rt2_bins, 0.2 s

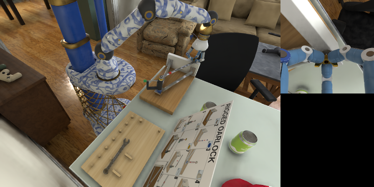R 546 287 890, -1 0 -100, 94 35 -1, 9, tips 0 -14 130, 11 4 130, -11 5 131. Base. Camera 605 -555 1407, -32 60 -74, 87 49 2

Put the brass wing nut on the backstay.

0 128 128 126 128 128 128 255 128 128 128 127 129 128 128 128 128 128 128 128
